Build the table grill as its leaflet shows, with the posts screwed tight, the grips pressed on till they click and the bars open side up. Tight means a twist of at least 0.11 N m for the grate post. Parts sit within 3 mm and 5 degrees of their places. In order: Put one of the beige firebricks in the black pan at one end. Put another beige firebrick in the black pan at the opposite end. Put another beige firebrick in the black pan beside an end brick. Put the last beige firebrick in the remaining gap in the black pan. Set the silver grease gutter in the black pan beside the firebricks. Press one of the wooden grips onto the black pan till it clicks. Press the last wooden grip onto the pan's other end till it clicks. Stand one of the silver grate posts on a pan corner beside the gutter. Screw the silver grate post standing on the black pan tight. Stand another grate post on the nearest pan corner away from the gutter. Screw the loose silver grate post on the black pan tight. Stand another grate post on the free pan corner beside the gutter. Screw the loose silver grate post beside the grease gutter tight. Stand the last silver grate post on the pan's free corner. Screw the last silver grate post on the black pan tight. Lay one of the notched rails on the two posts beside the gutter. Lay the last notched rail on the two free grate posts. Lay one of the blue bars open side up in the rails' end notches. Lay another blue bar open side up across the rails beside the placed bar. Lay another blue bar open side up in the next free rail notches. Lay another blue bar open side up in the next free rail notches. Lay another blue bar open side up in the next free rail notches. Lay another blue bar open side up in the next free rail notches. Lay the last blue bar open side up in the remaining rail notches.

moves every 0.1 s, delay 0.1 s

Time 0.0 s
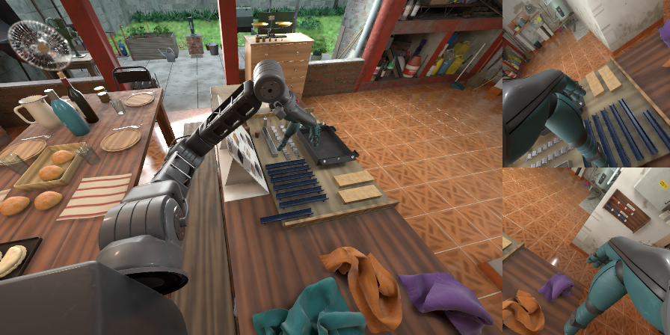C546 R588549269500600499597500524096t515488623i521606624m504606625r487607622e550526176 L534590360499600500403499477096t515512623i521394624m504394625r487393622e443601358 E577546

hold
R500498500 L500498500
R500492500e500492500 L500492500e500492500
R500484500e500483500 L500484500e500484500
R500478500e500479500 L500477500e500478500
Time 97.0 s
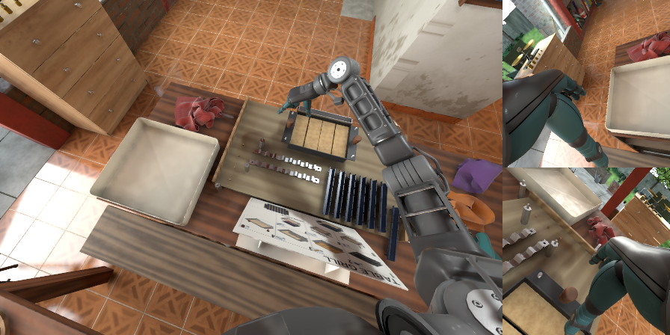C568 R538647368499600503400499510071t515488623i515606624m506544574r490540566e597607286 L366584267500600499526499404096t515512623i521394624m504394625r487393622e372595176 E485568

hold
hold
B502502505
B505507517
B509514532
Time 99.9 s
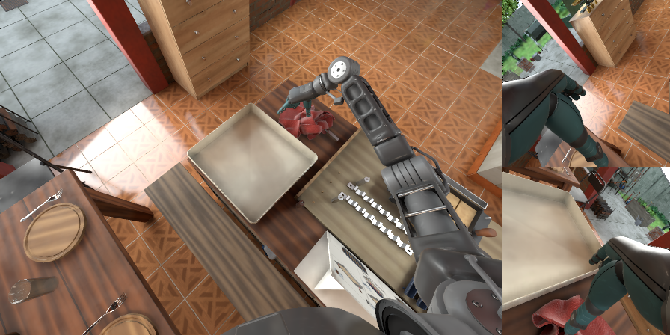C568 R539647368499600503400499510071t515488623i515606624m506544574r490540566e597607286 L367584267500600499526499404096t515512623i521394624m504394625r487393622e372595176 E485568

hold
L500500500
hold
E491500
E468500
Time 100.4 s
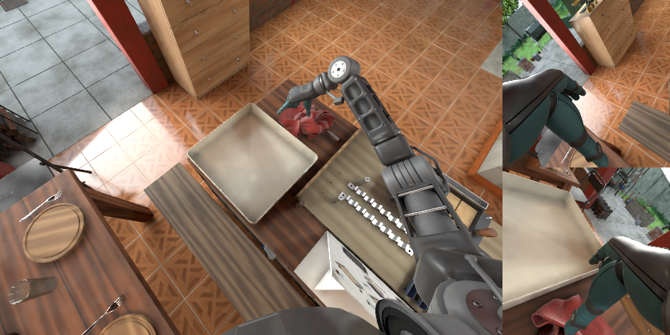C568 R538647368499600503400499509071t515488623i515606624m506544574r490540566e597607286 L366584267500600499526499404096t515512623i521394624m504394625r487393622e372595176 E485568

E435500
E407500
E393500
E399500
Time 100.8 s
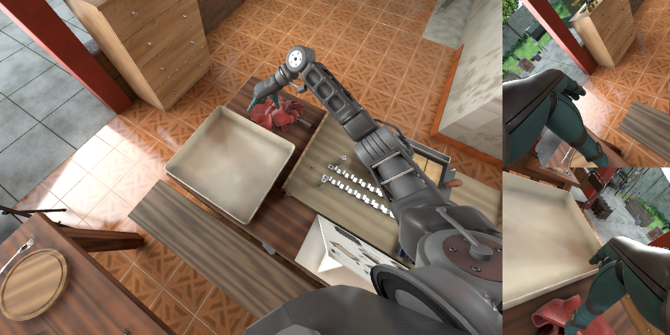C568 R500647374498600502402499481071t515488623i515606624m506544574r490540566e579607312 L363584229501600499552499415096t515512623i521394624m504394625r487393622e393595143 E469568

E423500
hold
hold
hold
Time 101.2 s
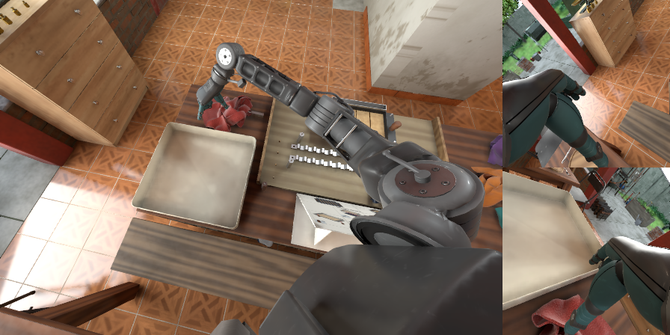C568 R457647367498600502413499452071t515488623i515606624m506544574r490540566e551607333 L372584187501600500576499435096t515512623i521394624m504394625r487393622e428595115 E451568

hold
hold
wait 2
R507497503500502500500t500510501i500490502
R513494507499505501500t500511501i500488502
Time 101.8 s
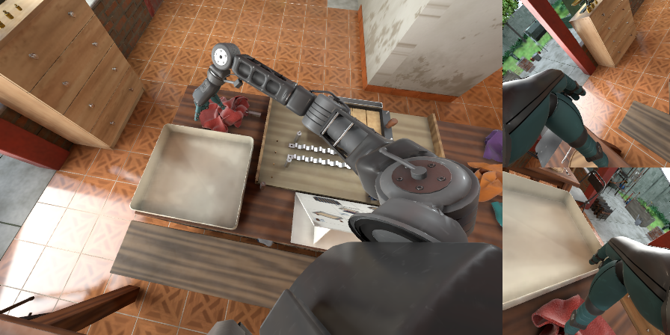C568 R456646367498600502413499451067t515491624i515603625m506544574r490540566e551607334 L373584185501600500577499436096t515512623i521394624m504394625r487393622e429595114 E450568

R513496507498510502500t500514501i500487501
R509500505497515502500t500512500i500489500
R508503504496517502500t500512500i500490500
R509503505496517503500t500512500i500489500
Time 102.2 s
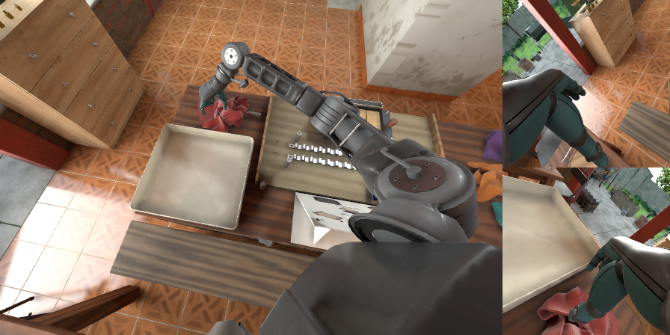C568 R461646370495600498405494470042t515508625i515586626m506544574r490540566e560609334 L373584185501600500577499436096t515512623i521394624m504394625r487393622e429595114 E450568

R510503506496518503500t500511500i500489500
R510504506496518503500t500510500i500489500
R511504505497518503500t500508500i500495500
R512504506497518503500t500502500i500495500
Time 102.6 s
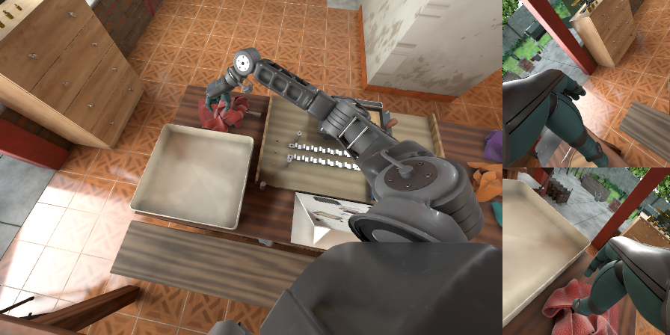C568 R464647372490599495401490494024t515519625i515574626m506544574r490540566e567611332 L373584185501600500577499436096t515512623i521394624m504394625r487393622e429595114 E450568

R512505506496517503500t500502500
R512506507496517503500t500505499i500491499m500500499
R513506507497518503500t500501500i500498500m499500500
R513506506497518502500t500501500i500501500m500500501
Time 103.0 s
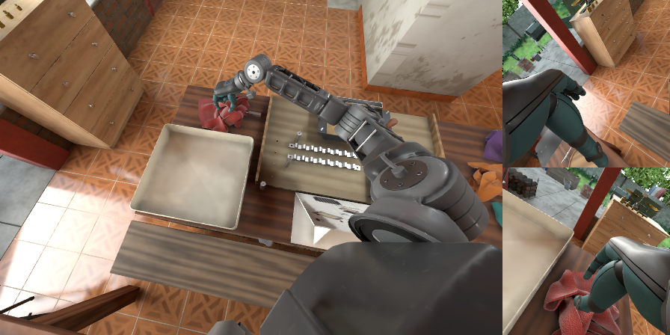C568 R469649375484598492403486521017t515524624i515568625m506544574r490540566e576612330 L373584185501600500577499436096t515512623i521394624m504394625r487393622e429595114 E450568

R513505506496517502500t500499500m500500501
R513505507496517503500
R513506507497518503500
R512506506497518503500
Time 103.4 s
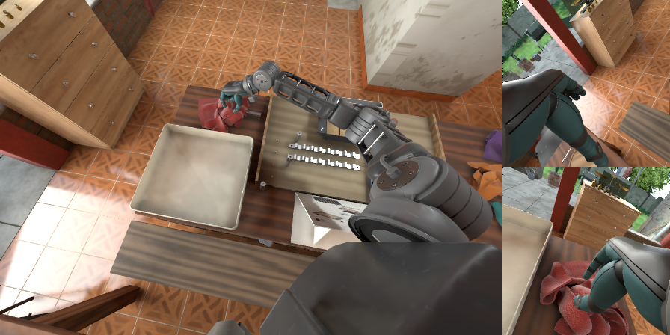C568 R475651378478597492413484547019t515523624i516570626m506544575r490540566e584613327 L373584185501600500577499436096t515512623i521394624m504394625r487393622e429595114 E450568

R512505506496518503500
R513505506496518502500
R513506506497517502500e510504492
R513506506497517503500
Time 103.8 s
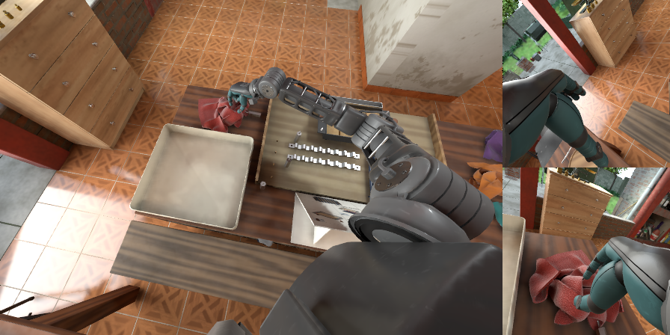C568 R480654381472596493430485569019t515523624i516570626m506544575r490540566e589614323 L373584185501600500577499436096t515512623i521394624m504394625r487393622e429595114 E450568

R513506506496518503500
R512506505496518502500
R512506505497518502500
R513506506497518503500
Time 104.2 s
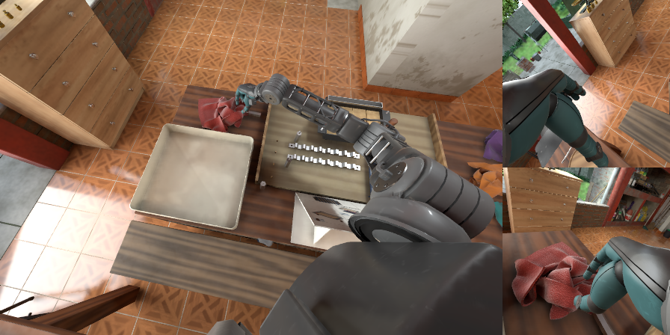C568 R486656384466594497454487588019t515523624i516570626m506544575r490540566e592620317 L373584185501600500577499436096t515512623i521394624m504394625r487393622e429595114 E450568

R513506506496518503500
R512506505496518502500
R511506505497517502500
R510506505497517502500
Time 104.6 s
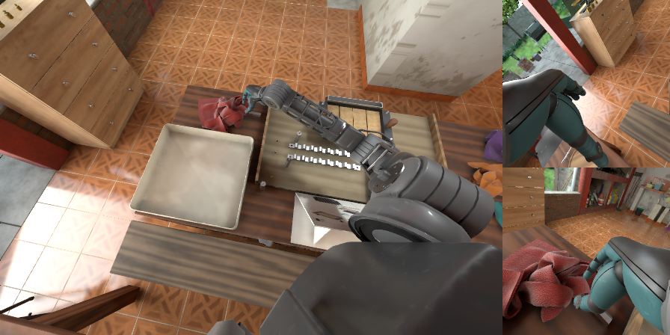C568 R491659386462593501480491598019t515523624i516570626m506544575r490540566e590626311 L373584185501600500577499436096t515512623i521394624m504394625r487393622e429595114 E450568

R509506504496518502500
R508506504496518503500
R508506503497518503500
R508506503497517502500
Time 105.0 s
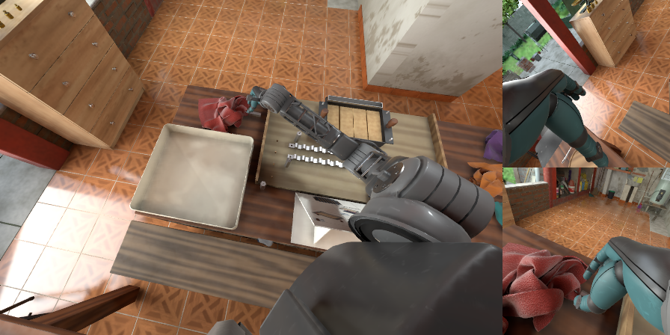C568 R495661388459591505504496600019t515523624i516570626m506544575r490540566e587630307 L373584185501600500577499436096t515512623i521394624m504394625r487393622e429595114 E450568

R508508504497513502500
R509512505498510501500
R509518504
R507520503
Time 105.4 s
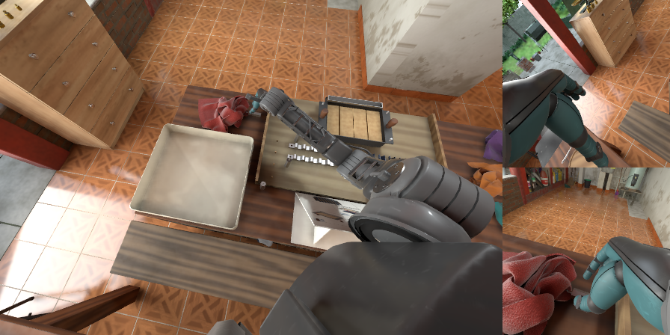C568 R498665390459591510522500597019t515523624i516570626m506544575r490540566e583634304 L373584185501600500577499436096t515512623i521394624m504394625r487393622e429595114 E450568

R504513502
hold
R500500500
hold
R501501500
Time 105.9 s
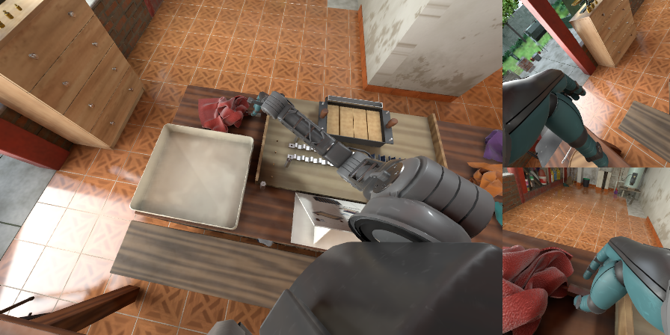C568 R500670391459591510522500597019t515523624i516570626m506544575r490540566e583634302 L373584185501600500577499436096t515512623i521394624m504394625r487393622e429595114 E450568

R501507501
R502513502500499500500e503498501
R502516501
R501514501500499500500
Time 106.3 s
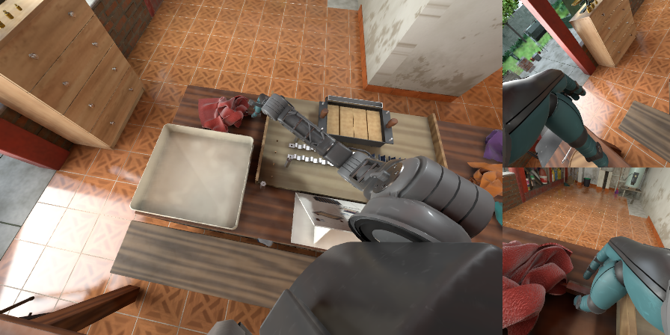C568 R501675392459591509521500598019t515523624i516570626m506544575r490540566e584634302 L373584185501600500577499436096t515512623i521394624m504394625r487393622e429595114 E450568

R500509499
hold
hold
Rt500505500i499494500
hold
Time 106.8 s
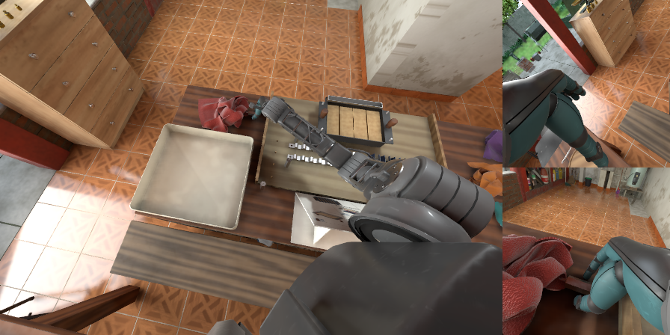C568 R501677391459591509521500598019t515523624i516570626m506544575r490540566e584635302 L373584185501600500577499436096t515512623i521394624m504394625r487393622e429595114 E450568

Ri500494500
Rt500504500i501493500
Ri501494500
Rt500504500i501493499
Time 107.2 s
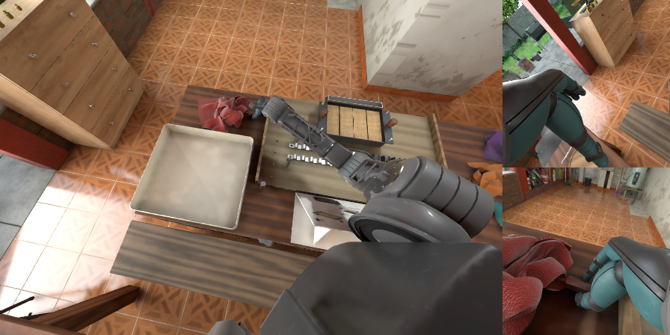C568 R501677391459591509521500598008t515529624i516562626m506543575r490540566e584635302 L373584185501600500577499436096t515512623i521394624m504394625r487393622e429595114 E450568

Rt500504500i500500499
Rt500505499i501493498m500500499
Rt501511497i502487496m500500497r500500498
Rt502516494i503481493r500500497
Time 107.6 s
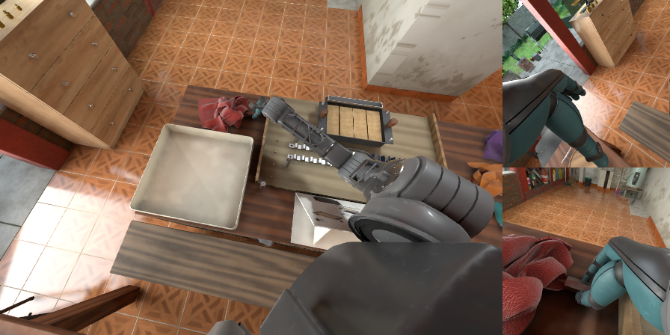C568 R501677391459591509521500598006t515530625i516560626m506544574r490540566e584635302 L373584185501600500577499436096t515512623i521394624m504394625r487393622e429595114 E450568

Rm500500497r500500497
Rt502517495m500500497r500500497
Ri503483494m500500497r500500497
Rt502518495m500500497r500500497
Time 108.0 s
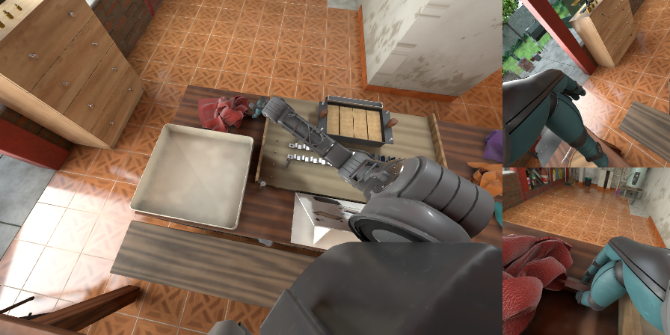C568 R501677391459591509521500598005t515530624i516558625m506544571r490540562e584635302 L373584185501600500577499436096t515512623i521394624m504394625r487393622e429595114 E450568

hold
R500497500m500500497r500501497
R500485500
R500470501m500500497
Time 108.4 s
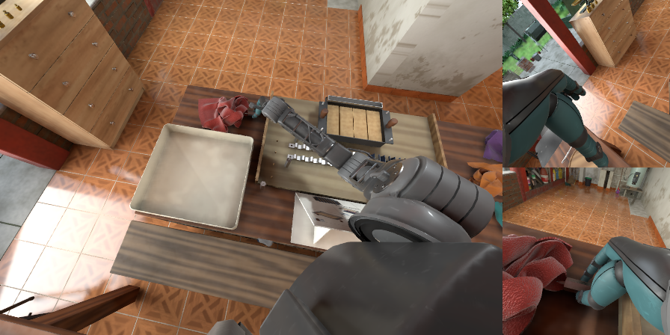C568 R501677391459591509521500598005t515531624i518558626m506544567r490540559e584635302 L373584185501600500577499436096t515512623i521394624m504394625r487393622e429595114 E450568

R501461501t503517494m500500497r500501499
R504461499500498500500
R509475499500491500500
R514491498500485500500t504517495m500501499r499501499
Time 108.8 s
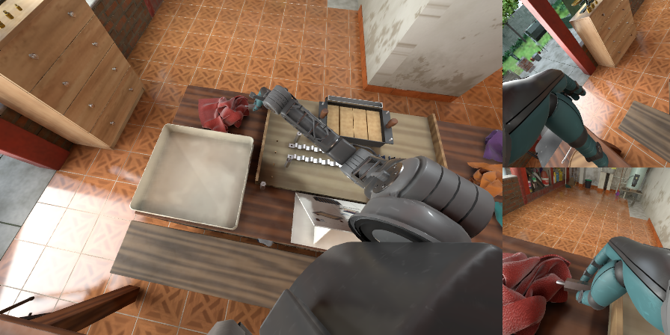C568 R501662391459591509520500598005t515531624i518559626m506544564r490542557e586632304 L373584185501600500577499436096t515512623i521394624m504394625r487393622e429595114 E450568

R517497498500482500500e532481505
R518499497500481500500
R518499498500481500500
R518500498499482500500
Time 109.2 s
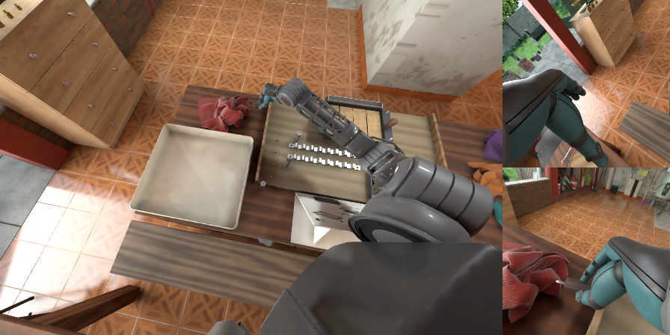C568 R509659389458591497491500600005t515531624i518558626m506545563r489543556e602622307 L373584185501600500577499436096t515512623i521394624m504394625r487393622e429595114 E450568

R518500498499482501500
R518499497500482501500 L500500500
R518499497500482500500
R518500497500481500500t505517494i501483493
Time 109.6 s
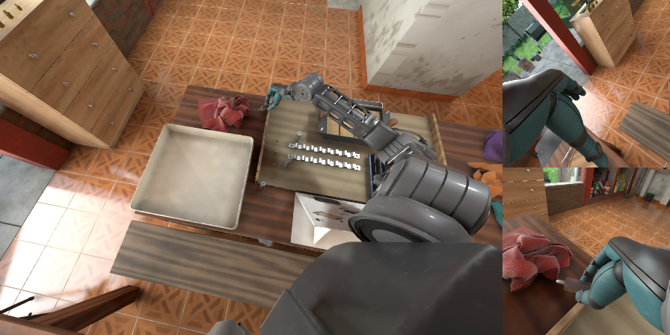C568 R516660388460591486468500595005t515531624i518558626m506545563r489543556e609615308 L373584185501600500577499436096t515512623i521394624m504394625r487393622e429595114 E450568

R518499498500481500500
R517499497500482500500
R517500496500482500500
R517500496500481500500
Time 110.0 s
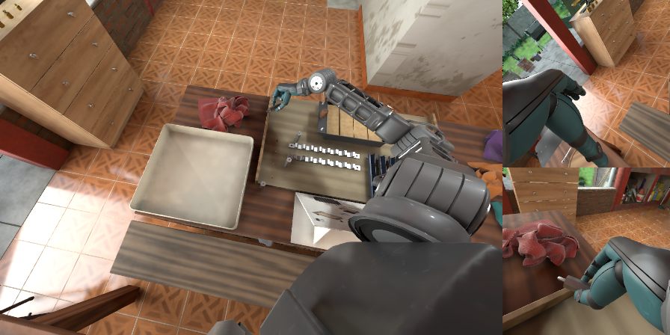C568 R525660386466591475440500580005t518531624i517558626m506545563r489543556e613609310 L373584185501600500577499436096t515512623i521394624m504394625r487393622e429595114 E450568

R517499497499481500500t501517495i502483494
R517499498499481500500
R517501497500482500500
R515504497500483500500
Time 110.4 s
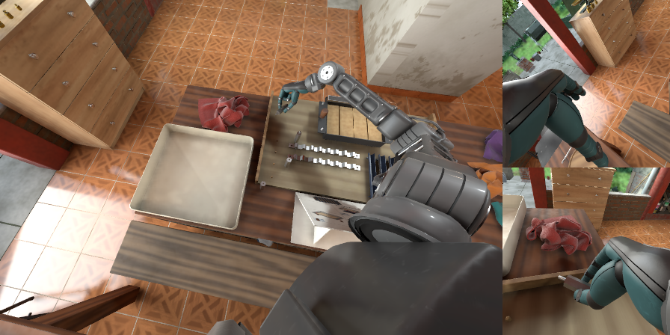C568 R532659385474591467422500563005t518531624i516559626m506545563r489543556e612608312 L373584185501600500577499436096t515512623i521394624m504394625r487393622e429595114 E450568

R511515497500488500500
R506526499500494500500t500517494
R502531498
R500527499t500513496i502487495
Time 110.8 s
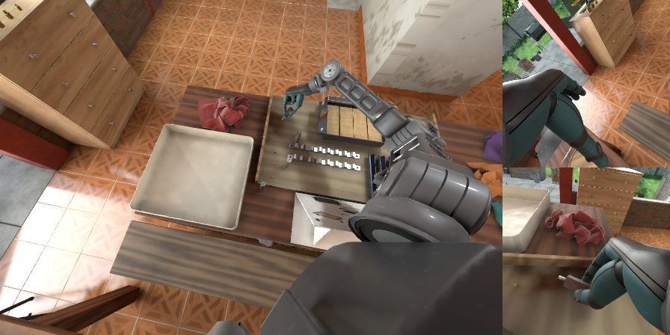C568 R537666384480591463412500548005t518531624i516559626m506545563r489543556e609610313 L373584185501600500577499436096t515512623i521394624m504394625r487393622e429595114 E450568

R500515501t501504499i501495499
R500505501t501499500i500501500
Rt501497500i500503500
Rt500495500i499504499
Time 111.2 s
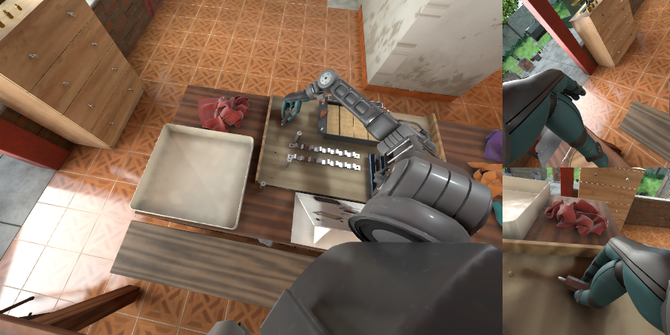C568 R537673384480591463412500547007t518530624i516560626m506545563r489543556e606613313 L373584185501600500577499436096t515512623i521394624m504394625r487393622e429595114 E450568

Rt499486500i499516499m500499505r500498504
Rt498491500i499513499m500499504r501497506
Rt498496500i500508500m500499508r501498507
Ri500501500m500500506r500500506
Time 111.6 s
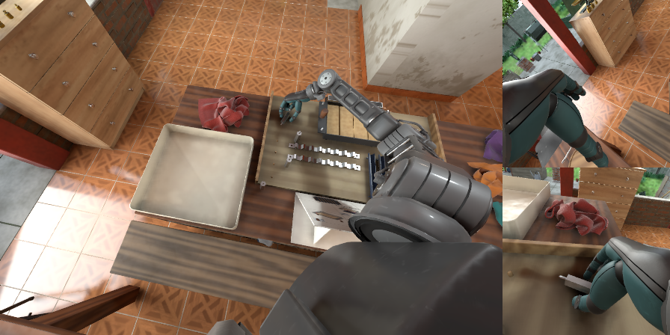C568 R537673384480591463412500548024t517519624i515573625m506544566r490541559e606613313 L373584185501600500577499436096t515512623i521394624m504394625r487393622e429595114 E450568

R500500500500499500500t499501500m500500506
R500498500
R500489500500500500500r500500501
R501480500m500500501e509489501
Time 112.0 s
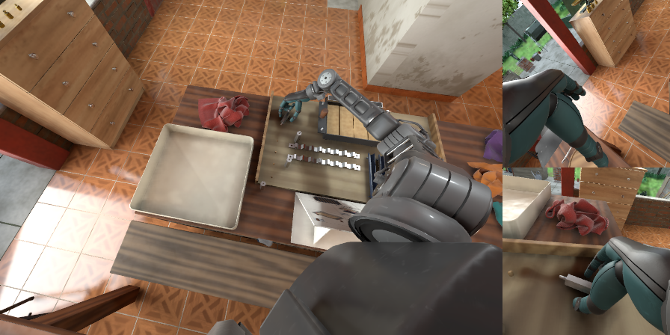C568 R537673384480591463412500547024t515520624i515574625m506543573r490541565e606613313 L373584185501600500577499436096t515512623i521394624m504394625r487393622e429595114 E450568

R501477500
R500480500
R499488500
hold
